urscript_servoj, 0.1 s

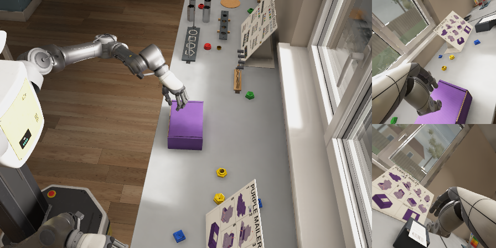R joints -6 27 -5 135 -17 -52 40, 553 -384 962, 70 -15 -70, 68 -14 72, 24, tips 15 31 134, 25 71 135, 7 71 135, -11 72 131. L joints 35 63 -25 123 61 -70 24, 625 277 985, 8 -4 -100, -86 50 -9, 30, tips 15 -27 134, 25 -74 135, 7 -74 135, -11 -75 131. Torso joints 692. Base. Camera 763 -790 2056, -5 67 -74, 99 10 2
servoj([-0.1067, 0.4769, -0.0955, 2.3520, -0.3036, -0.9046, 0.7026]) # right
rq_move(196) # right
set_thumb([0.015, 0.031, 0.134]) # right
set_index([0.025, 0.071, 0.135]) # right
set_middle([0.007, 0.071, 0.135]) # right
set_ring([-0.011, 0.072, 0.131]) # right
servoj([0.6107, 1.0921, -0.4419, 2.1450, 1.0608, -1.2268, 0.4269]) # left
rq_move(180) # left
set_thumb([0.015, -0.027, 0.134]) # left
set_index([0.025, -0.074, 0.135]) # left
set_middle([0.007, -0.074, 0.135]) # left
set_ring([-0.011, -0.075, 0.131]) # left
set_torso([0.692])
set_base([0.000, 0.000, 0.0000])

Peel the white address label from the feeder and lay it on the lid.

servoj([-0.1043, 0.4749, -0.0993, 2.3539, -0.3085, -0.9097, 0.7011]) # right
rq_move(197) # right
set_thumb([0.016, 0.031, 0.134]) # right
set_middle([0.007, 0.070, 0.135]) # right
servoj([0.6067, 1.0943, -0.4386, 2.1432, 1.0643, -1.2223, 0.4230]) # left
rq_move(179) # left
set_ring([-0.011, -0.074, 0.131]) # left
set_base([0.001, -0.024, 0.0020])
